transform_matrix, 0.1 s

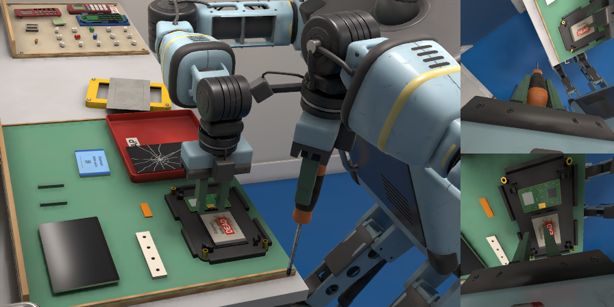R 400 -4 63, -1 0 -100, -100 -1 1, 26. L 361 220 248, 0 -1 -100, -64 -77 1, 29. Base. Camera 758 813 708, -36 -78 -52, -93 35 13
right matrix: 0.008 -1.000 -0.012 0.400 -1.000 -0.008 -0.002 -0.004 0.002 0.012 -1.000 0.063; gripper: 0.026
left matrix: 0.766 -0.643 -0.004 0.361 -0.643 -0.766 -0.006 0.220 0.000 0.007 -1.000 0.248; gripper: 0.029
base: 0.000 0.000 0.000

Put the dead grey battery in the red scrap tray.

right matrix: 0.009 -1.000 -0.016 0.381 -1.000 -0.009 0.000 0.010 0.000 0.016 -1.000 0.061
left matrix: 0.766 -0.643 -0.004 0.361 -0.643 -0.766 -0.006 0.220 0.001 0.007 -1.000 0.248; gripper: 0.000
